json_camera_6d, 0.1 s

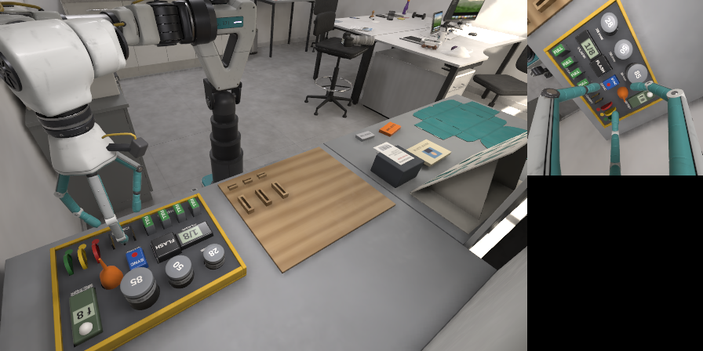R -272 87 497, -4 76 65, -46 56 -68, 67, tips 0 -40 199, 35 20 199, -35 20 199. Base. Camera 598, 5 -76 -65
{"arm": {"position": [-0.272, 0.087, 0.497], "rotation": [0.885, 0.331, -0.328, -0.464, 0.562, -0.685], "gripper": 0.067, "thumb": [0.000, -0.040, 0.199], "index": [0.035, 0.020, 0.199], "middle": [-0.035, 0.020, 0.199]}, "base": [0.000, 0.000, 0.000]}

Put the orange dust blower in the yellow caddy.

{"arm": {"position": [-0.271, 0.085, 0.497], "rotation": [0.885, 0.332, -0.327, -0.464, 0.567, -0.681], "gripper": 0.068, "thumb": [0.000, -0.040, 0.199], "index": [0.035, 0.020, 0.199], "middle": [-0.034, 0.020, 0.199]}, "base": [0.000, 0.000, 0.000]}
